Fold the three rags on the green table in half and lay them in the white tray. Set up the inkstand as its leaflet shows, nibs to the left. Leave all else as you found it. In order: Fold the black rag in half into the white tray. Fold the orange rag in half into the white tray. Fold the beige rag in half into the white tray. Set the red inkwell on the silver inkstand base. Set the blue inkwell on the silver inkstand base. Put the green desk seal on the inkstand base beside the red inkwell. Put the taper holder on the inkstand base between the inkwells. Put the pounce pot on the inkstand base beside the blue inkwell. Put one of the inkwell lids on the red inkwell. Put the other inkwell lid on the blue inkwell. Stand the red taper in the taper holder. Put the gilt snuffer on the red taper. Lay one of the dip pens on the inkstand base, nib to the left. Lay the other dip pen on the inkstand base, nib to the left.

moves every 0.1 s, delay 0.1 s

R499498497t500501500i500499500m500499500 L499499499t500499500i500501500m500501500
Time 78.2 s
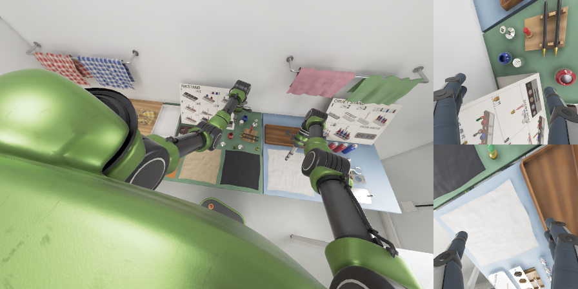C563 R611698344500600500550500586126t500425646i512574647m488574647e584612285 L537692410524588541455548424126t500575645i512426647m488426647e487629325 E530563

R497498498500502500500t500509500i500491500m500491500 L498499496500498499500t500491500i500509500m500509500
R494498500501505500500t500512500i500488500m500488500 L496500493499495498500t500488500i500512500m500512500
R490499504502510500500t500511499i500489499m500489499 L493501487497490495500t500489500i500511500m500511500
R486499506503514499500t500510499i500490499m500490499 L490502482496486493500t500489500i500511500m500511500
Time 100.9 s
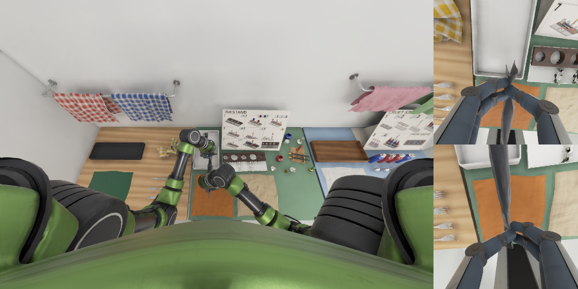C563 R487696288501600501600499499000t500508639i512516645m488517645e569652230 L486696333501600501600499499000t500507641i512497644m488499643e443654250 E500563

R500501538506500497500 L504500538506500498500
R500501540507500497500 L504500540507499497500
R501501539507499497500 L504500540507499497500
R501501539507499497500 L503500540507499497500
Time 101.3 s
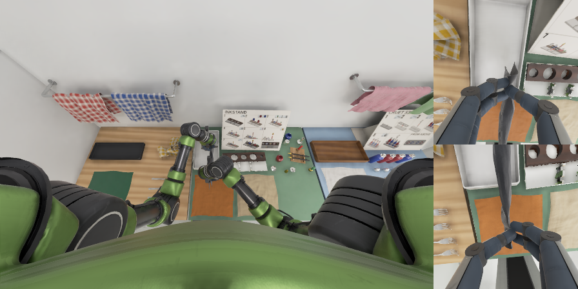C563 R487696301504600507600496499000t500508639i512516645m488517645e562653234 L487696346504600508600496500000t500507641i512497644m488499644e446653258 E500563

R501500539507500497500 L504500540507500497500
R500501539507500497500 L504500540507500497500
R500501539507500497500 L504500540507500498500
R500501540507500498500 L503500540507500498500
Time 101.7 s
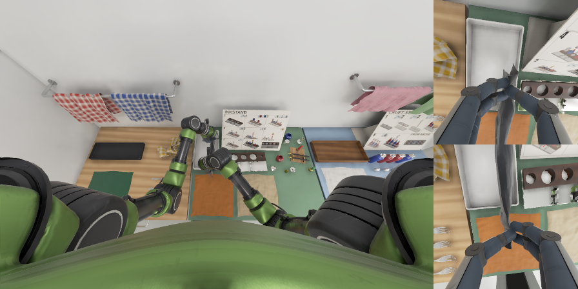C563 R488697315507599515600493499000t500508639i512515645m488517645e556654240 L489697360507599515600493499000t500507641i512497644m488499644e447651267 E500563

R500500540507500498500 L504500540507499498500
R501501539507500497500 L504500540507499497500
R500501539507499497500 L504500539507499497500
R501502537506499497500 L504501537507500497500t500482490
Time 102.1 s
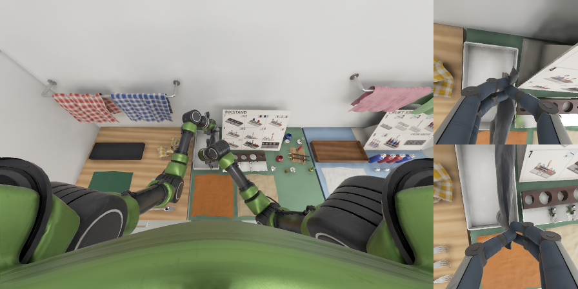C563 R488697329510597523599490499000t500508639i512516645m488517645e551654246 L490697374510597523600490499000t500507641i512497644m488499644e449649276 E500563

R503506526505500497500 L505505527505500497500
R506511513503500496500 L507511515503500496500
R509515503501500496500 L509515505501500496500
R510517499500500496500 L510516500501500495500
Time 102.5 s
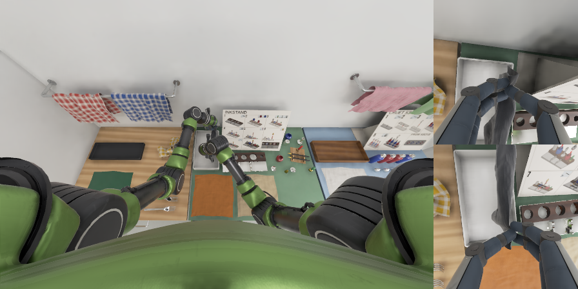C563 R489700338514595527599486499000t500508639i512516645m488517645e548654251 L492700383513595527599486499000t500507641i512497644m488498644e450646283 E500563

R510517498500500496500 L510516499501500496500
R509518497500500495500 L509517499501500496500
R503516497501500496500 L503515499500500496500
R496514497501500496500 L497513499500500496500
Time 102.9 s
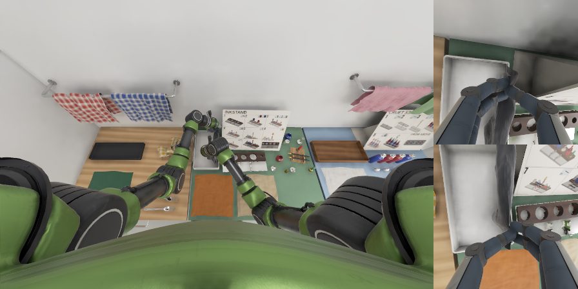C563 R493706338519594527598481499000t500508639i512516645m488517645e548654251 L495705384518594528598481499000t500507641i512497644m488498644e450645284 E500563

R491512498500500496500 L490511499500500496500t500482490
R488511498500500496500 L488510499501500496500
R486510498500500496500 L487510499501500496500
R485509498500500497500 L486509500500500496500
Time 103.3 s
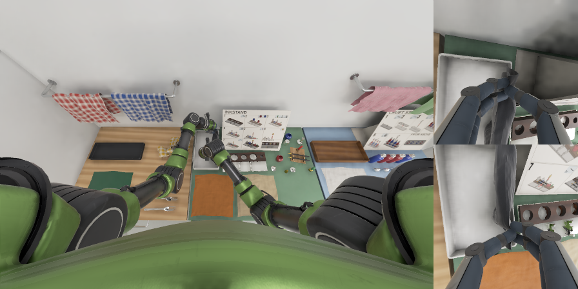C563 R490710338523593527597476499000t500508639i512516645m488517645e546653253 L493709383523593528597477499000t500507641i512497644m488498644e449645284 E500563

R486509498500500497500 L486509499500500497500
R486509498500500497500 L486508500500500497500
R486508498500500497500 L486508499500500497500
R486508498500500497500 L487507500500500497500
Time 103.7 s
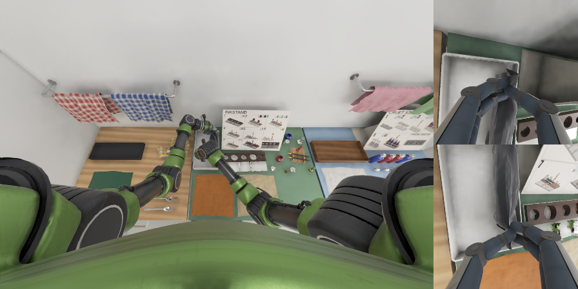C563 R485713338527592527596473499000t500508639i512516645m488517645e543653256 L488713383526592528596473499000t500507641i512497644m488498644e447645284 E500563

R488507498500500497500 L488506499500500497500
R491505498 L491505499
R495503498
hold
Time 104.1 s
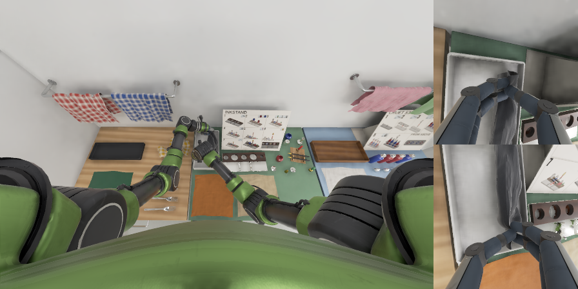C563 R481716338530592527595469499000t500508639i512516645m488517645e540652258 L484715383530592527595470498000t500506641i512497644m488498644e445645285 E500563

hold
hold
hold
hold
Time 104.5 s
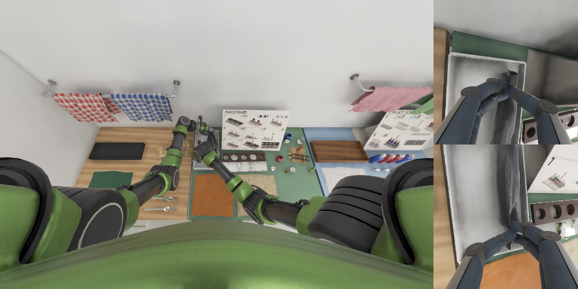C563 R481716338530592527595469499000t500508639i512516645m488517645e539652259 L484715383530592527595470498000t500506641i512497644m488498644e445645285 E500563

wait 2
R502496499 L502496500501499500500
R504493499501500500500 L504493500
R507488498502500500500 L507488499502499500500
R509484498502499500500 L510484499
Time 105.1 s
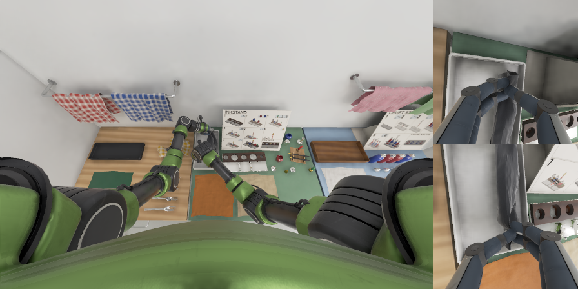C563 R481715338530592527595469499000t500508639i512516645m488517645e539652259 L484714384529591528595470499000t500506641i512497644m488498644e445645285 E500563

R511481498502499501500 L511481499503499500500
R511481498502499501500 L512480499
R511481498 L511481499503499501500
R511481498502500500500 L512481499
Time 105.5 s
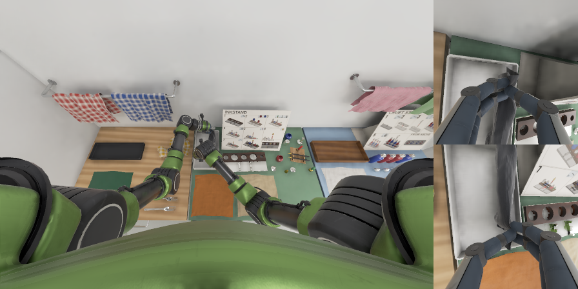C563 R484710338529591530595470499000t500508639i512516645m488517645e542653256 L487709384529591530595470499000t500506641i512497644m488498644e446646282 E500563

R512484498502500500500 L513484499
R514489498 L514488499501500500500
R516493498 L516492499501500500500
R516495498 L517495499
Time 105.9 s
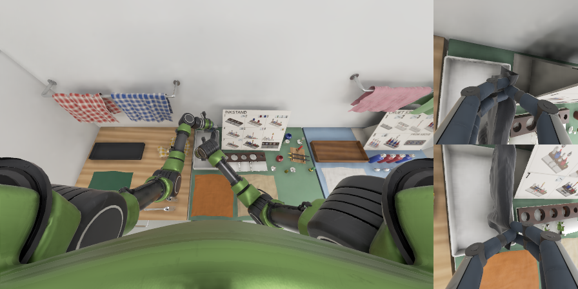C563 R488704338528591532596471499000t500508639i512516645m488517645e544653254 L491704383528590532595470499000t500506641i512497644m488498644e447647281 E500563

R514498498 L514498499
R509501498 L510501500
R505504499 L506504500
R501506499 L502506500
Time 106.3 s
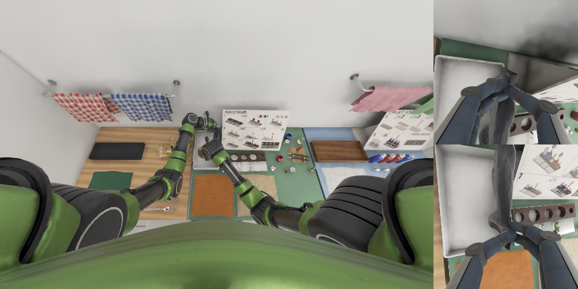C563 R493704338528590532596471499000t500508639i512516645m488517645e546654252 L495703383528590532596470499000t500506641i512497644m488498644e448647281 E500563

R497507498 L497506499
R492506498 L492505499
R489504498 L489504500
R487504498 L487503500
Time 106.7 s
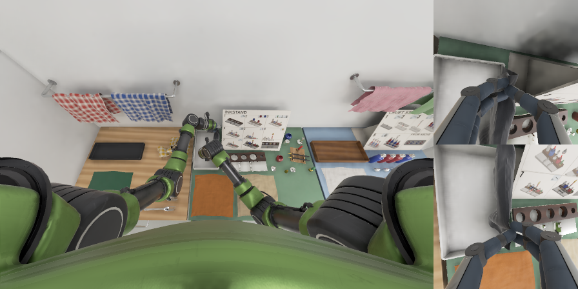C563 R492706338529590532595470499000t500508639i512516645m488517645e546654252 L495705383529590532595470499000t500506641i512497644m488498644e448647281 E500563

R486503498 L487503500
R486504498 L487504499
R487504499 L487504499
R487504499 L488505499
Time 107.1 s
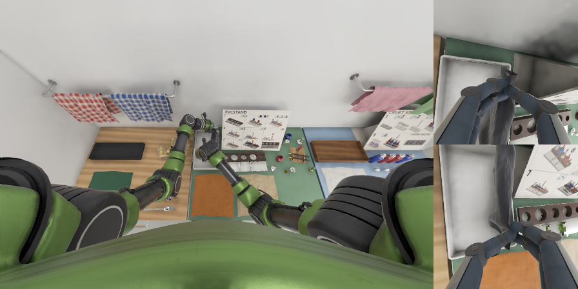C563 R488708338529590532595470499000t500508639i512516645m488517645e544653254 L490707383529590532595470499000t500506641i512497644m488498644e447647281 E500563

R487505499 L488505500
R488505498500500499500 L488506500500500499500
R488507498 L488505500
R488506498 L488506499
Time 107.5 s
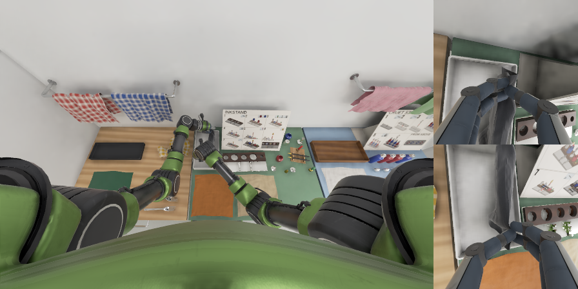C563 R483709338529590532595470499000t500508639i512516645m488517645e542653256 L486709383529590532595470499000t500506641i512497644m488498644e446647281 E500563

R489505498501500499500 L490505499
R492504498 L493504500500500499500
L496501500
hold
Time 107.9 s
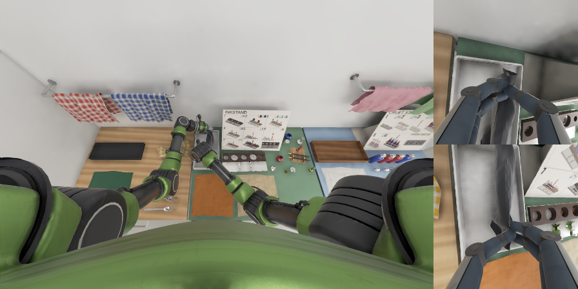C563 R480711338530590532595468499000t500508639i512516645m488517645e540652258 L482711383530590532595469499000t500506641i512497644m488498644e444647281 E500563

L500499500
hold
hold
hold
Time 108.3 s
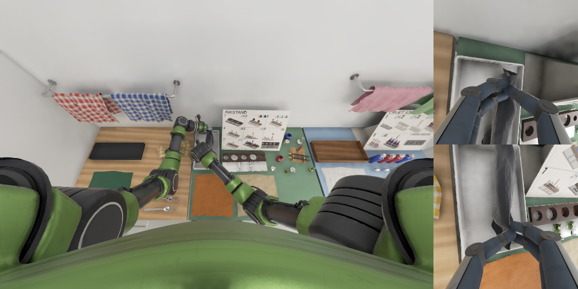C563 R479712338530590532595468498000t500508639i512516645m488517645e539652258 L482711383531590532595468499000t500506641i512497644m488498644e444647282 E500563

R497496498500500502500 L498495499501499502500
R494491498500500504500 L495491499501499504500
R489485499500500507500 L490485499501500507500
R486480499500500509500 L487481500500500510500
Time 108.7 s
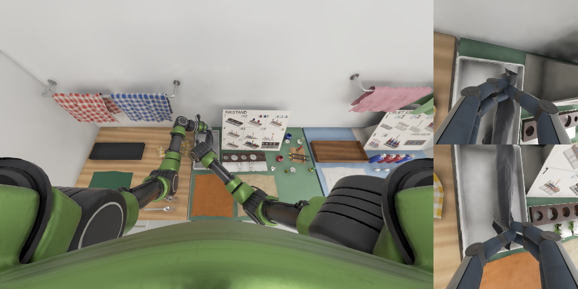C563 R478711338529590532595470499000t500508639i512516645m488517645e539652258 L481710383529590532595470499000t500506641i512497644m488498644e444647281 E500563

R484478499500500511500 L484479500500500511500
R483478498500500511500 L483479500500499511500
R479484498500500510500 L479484499500500510500
R475489498500500508500 L475490499500500509500
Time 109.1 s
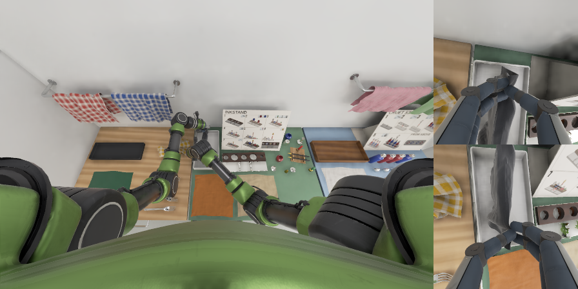C563 R473704338519593532598481499000t500508639i512516645m488517645e540652258 L476704384519593533598481499000t500507641i512497644m488498644e444647279 E500563

R471495499500500507500 L472495500500500507500
R469497499500500507500 L470498500500500507500
R469498499500500507500 L470498500500500507500
R469498498500500507500 L469499500500500507500
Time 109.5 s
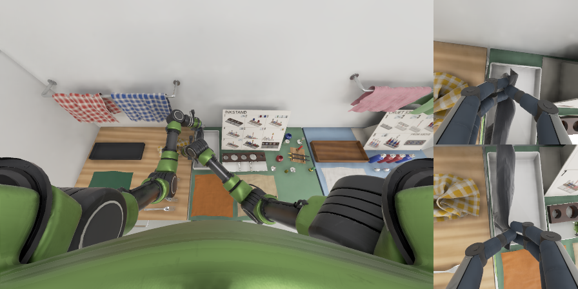C563 R464702339510594532599489499000t500508639i512516645m488517645e537651260 L467702384510594533599490499000t500507641i512497644m488498644e443648279 E500563

R469498498500500507500 L470498500501500507500
R471500498500500507500 L471499499501499506500
R478503499501500506500 L479503499501499506500
R488508498 L487508499500500505500
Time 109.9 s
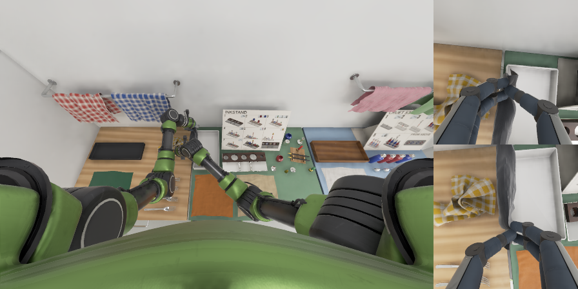C563 R453702339503595532600497498000t500508639i512516645m488517645e533650262 L456702384503594533600497499000t500507641i512497644m488498644e441648279 E500563

R496512498500500504500 L496512500500500504500
R502513498 L502513500500500503500
R508513498500500503500 L508513500500500503500
R512511498500500503500 L513511499
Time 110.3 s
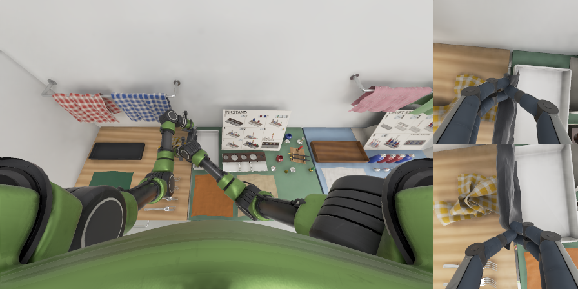C563 R450705339499595532600501498000t500508639i512516645m488517645e533650262 L453705384499594533600502499000t500507641i512497644m488498644e441648279 E500563

R516510498 L516509499500500502500
R518508499500500503500 L519508499501500502500
R519507498 L519507499501500502500
R520507498501500502500 L519507499501500502500
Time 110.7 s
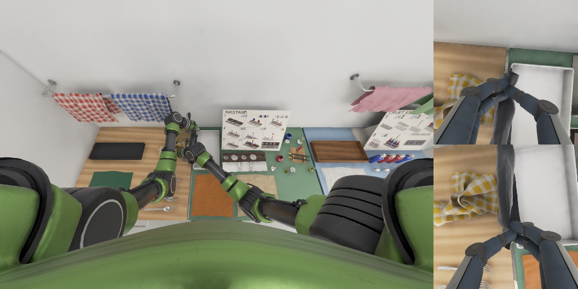C563 R454709339496595532600504499000t500508639i512516645m488517645e536651260 L457709384496594533600504499000t500507641i512497644m488498644e442647279 E500563

R519507498501500502500 L519507499500500502500
R520508499500500502500 L519507500500500502500
R519508499500500502500 L519507500500500502500
R519508499500500502500 L518508500
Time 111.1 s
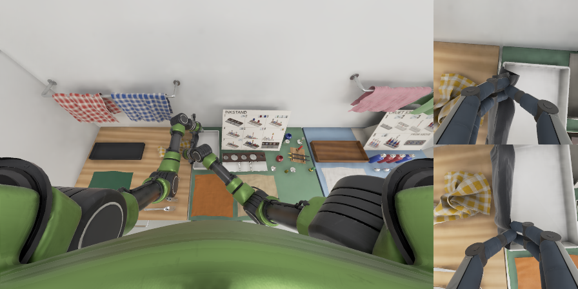C563 R460712338494594533600507499000t500508639i512516645m488517645e540652257 L463712384494594533600507499000t500507641i512497644m488498644e444647280 E500563

R517508498500500502500 L517508499500500502500
R516507498500500502500 L516508499
R516508498500500502500 L516508499501500502500
R515508498 L515508499501500502500
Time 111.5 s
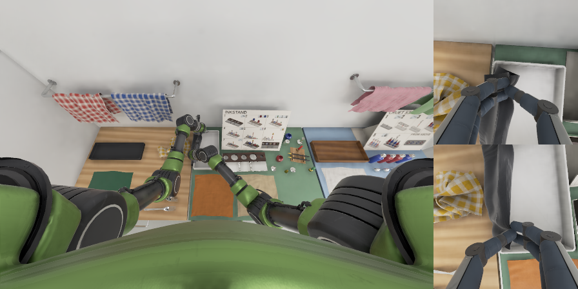C563 R466715338492594532600509499000t500508639i512516645m488517645e544653255 L469715384492594532600509499000t500507641i512497644m488498644e446647281 E500563

R516508498500500502500 L515508499
R515508498 L514508500500500502500
R513507498 L513506500
R510505499500500501500i500482492 L510505500
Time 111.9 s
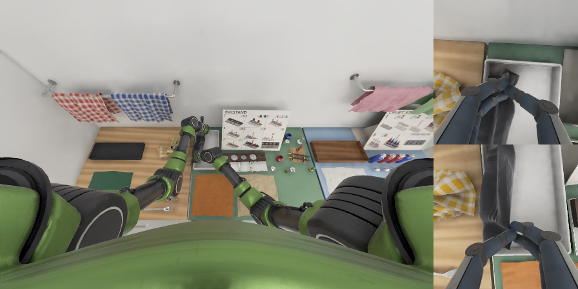C563 R471718338490594532599511499000t500508639i512516645m488517645e546653252 L474718384490594533599511499000t500507641i512497644m488498644e448646282 E500563

R507503498
L502501499
hold
hold
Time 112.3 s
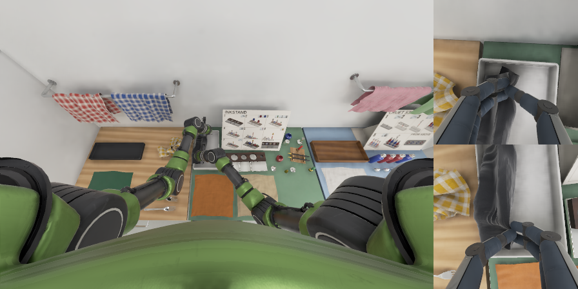C563 R474719338489594532599512499000t500508639i512516645m488517645e547654251 L476719384489594533599512499000t500507641i512497644m488498644e449646282 E500563

hold
R502500498 L502500499
R504502498 L504502499
R507504498500500501500 L507504500501500501500
R509505498 L509505500
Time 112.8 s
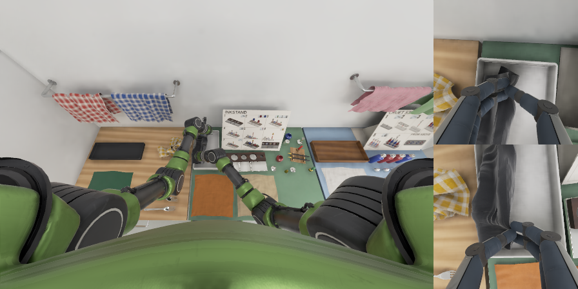C563 R474719338489594532599512499000t500508639i512516645m488517645e548654251 L477720383489594533599512499000t500507641i512497644m488498644e450646282 E500563

R511506498501500502500 L510505500500500502500
R512506498 L510506499
R512506498500501502500 L511506499
R511506499 L511506499501500501500
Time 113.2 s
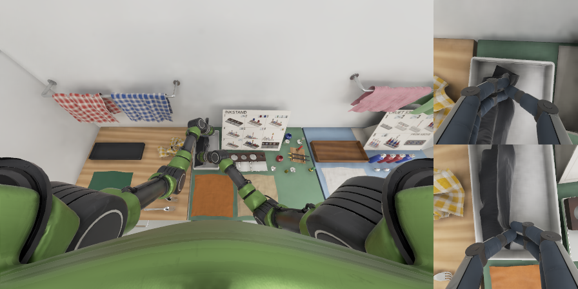C563 R478722338487594533599514499000t500508639i512516645m488517645e549654249 L481722383487594533599514499000t500507641i512497644m488498644e451645284 E500563

R510506498 L510506500501500501500
R510506499 L509506500
R509507498 L508506499
R508507498 L508506499
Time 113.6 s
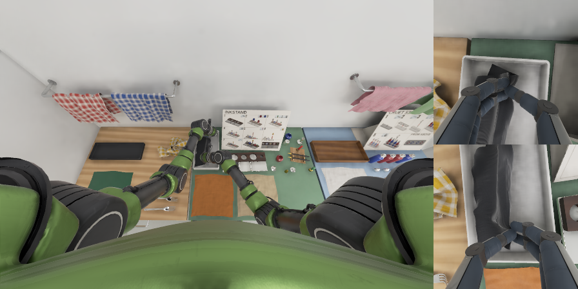C563 R481724338487594532599514498000t500508639i512516645m488517645e550654248 L484724384487593533599515499000t500507641i512497644m488498644e453644285 E500563

R508507498 L507506499
R508506499 L507506500
R507505499 L506505500
R505504498 L505503500
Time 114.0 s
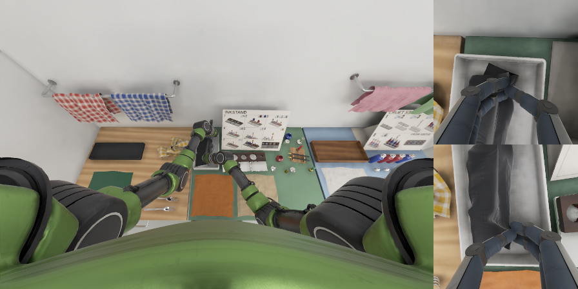C563 R484726338487594532599514499000t500508639i512516645m488517645e550654248 L487727383486593533599515499000t500507641i512497644m488498644e454644286 E500563

R503502498
L501500499
hold
hold
R500496498500500499500 L499495500500500499500
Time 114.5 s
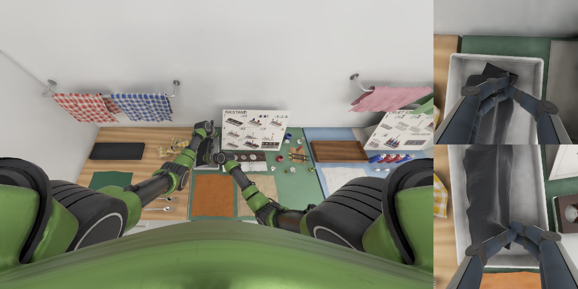C563 R485727338487594532599514498000t500508639i512516645m488517645e551654247 L488727383487593533599515499000t500507641i512497644m488498644e455643287 E500563

R499491498500500497500 L498491500500500497500
R497485498500500494500 L496484500500500494500
R495480498500500491500 L494480499500500491500
R494477498500500490500 L493476499500500490500
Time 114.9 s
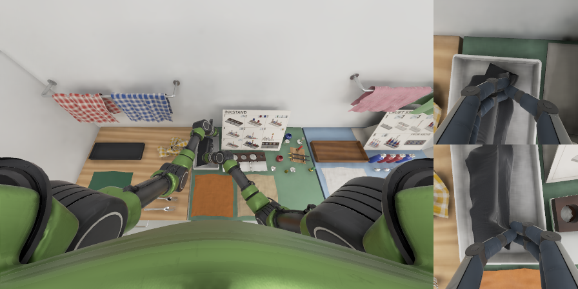C563 R484724338491594532599510499000t500508639i512516645m488517645e550654247 L487724383490594533599511499000t500507641i512497644m488498644e453644286 E500563

R493476499500500490500 L493475499500500490500
R494475499500500490500 L494475499500500490500
R494475499500500489500 L494475500501500489500
R495476499500500489500 L494475500501500489500
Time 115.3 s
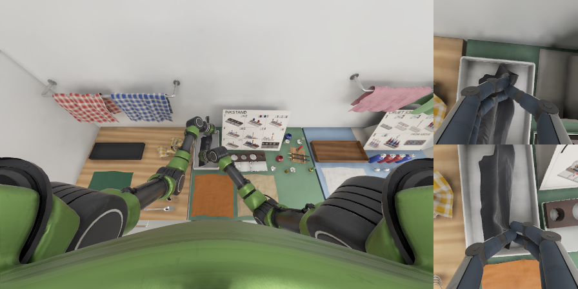C563 R482716338502595532600498499000t500508639i512516645m488517645e549654249 L486716384502595533600499499000t500507641i512497644m488498644e450646283 E500563

R495477498500500490500 L494476499500500489500
R499481498500500490500 L498479499500500490500
R503485498500500489500 L503484500500500489500
R510491499500500489500 L510490500500500489500
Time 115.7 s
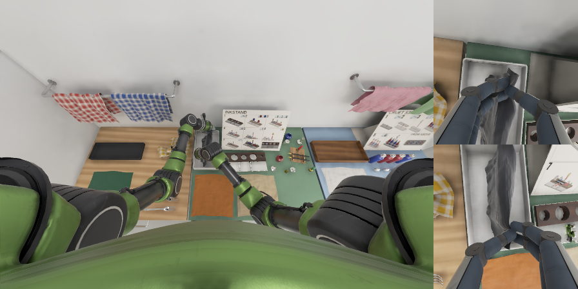C563 R482709338513594532599486499000t500508639i512516645m488517645e546653252 L485709383513594533599486499000t500507641i512497644m488498644e448647280 E500563

R514496499500500489500 L514495500500500489500
R518499499500500489500 L517498499500500489500
R518500498500500489500 L517499499500500489500t500482490
R517502498500500490500 L517500499501500490500
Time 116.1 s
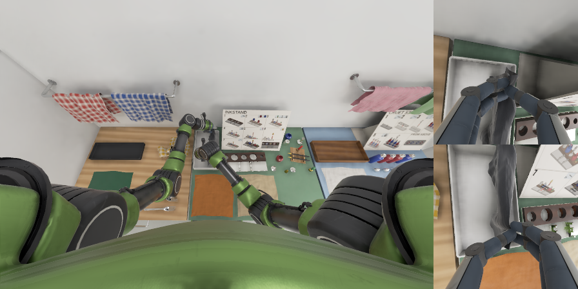C563 R486708338525591532596473499000t500508639i512516645m488517645e545653253 L489707383525591532597474499000t500506641i512497644m488498644e447647281 E500563

R516503498500500492500 L515502499501500492500
R514505498500500495500 L514504499501500494500
R513506498500500496500 L512504500500500496500
R511506498 L510504500500500497500
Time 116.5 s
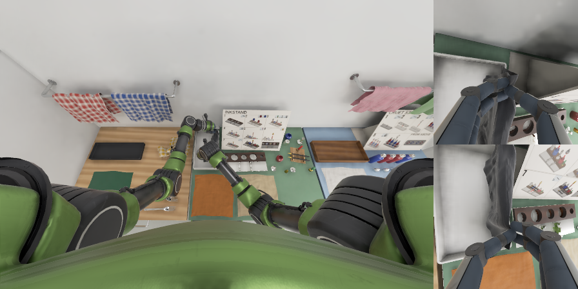C563 R492709338533589532594465499000t500508639i512516645m488517645e545653253 L495708383533589533594465499000t500506641i512497644m488498644e447647281 E500563

R509504499500500498500 L508503500
L505502499
R502501498500500499500
hold
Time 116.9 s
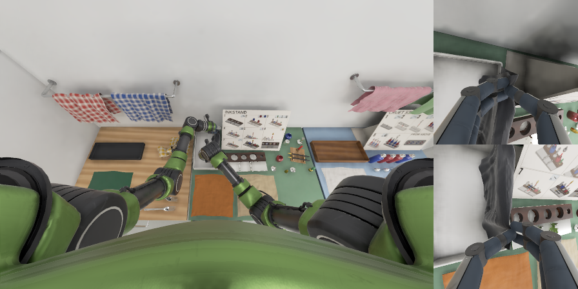C563 R494710338535588532593463499000t500508639i512516645m488517645e545653253 L497709383535588532593463499000t500506641i512497644m488498644e448646282 E500563

R500500498
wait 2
R497502499 L497501500
R494504499 L494503500
R489506499 L489505500
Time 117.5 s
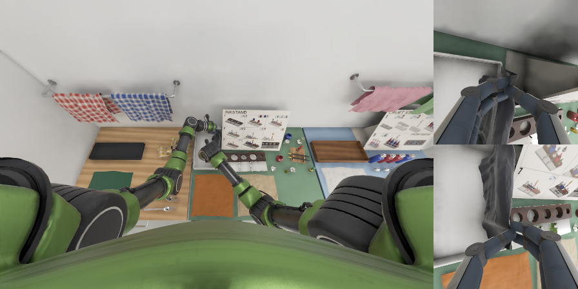C563 R494710338536588532593462499000t500508639i512516645m488517645e545653253 L497709383535588532593463499000t500506641i512497644m488498644e448646282 E500563

R486508498 L486507499
R483509498 L483509499
R483510498 L483509499
R483510499 L483510499
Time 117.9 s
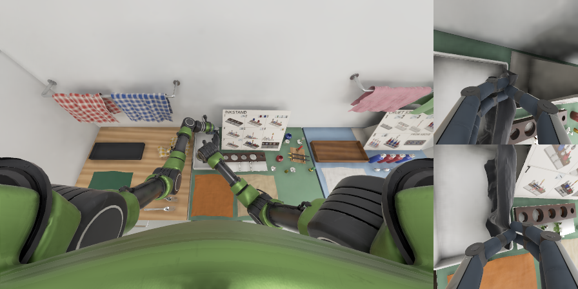C563 R490713338536588532593462499000t500508639i512516645m488517645e543653255 L493712383535588532593463499000t500506641i512497644m488498644e447646283 E500563

R485511498 L484510499
R485510499 L485510499
R486511498 L486510499
R486511498 L486510500
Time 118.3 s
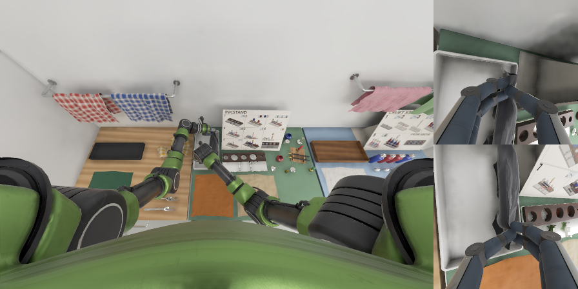C563 R485716338536588532593462499000t500508639i512516645m488517645e540652257 L487715383535588532593463499000t500506641i512497644m488498644e445646283 E500563

R487511498 L487510500
R488509499 L489508500
R492507499 L491506500
R495504499
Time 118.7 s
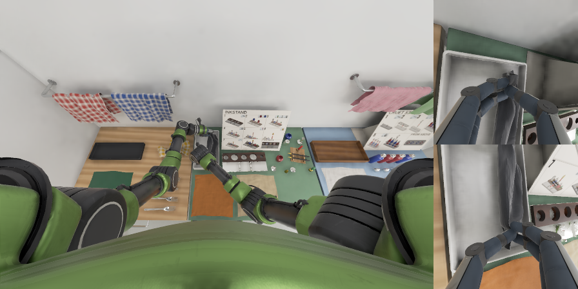C563 R480720338536588532593462499000t500508639i512516645m488517645e537651260 L483719383535588532593463499000t500506641i512497644m488498644e444645285 E500563

L497501499
hold
hold
hold
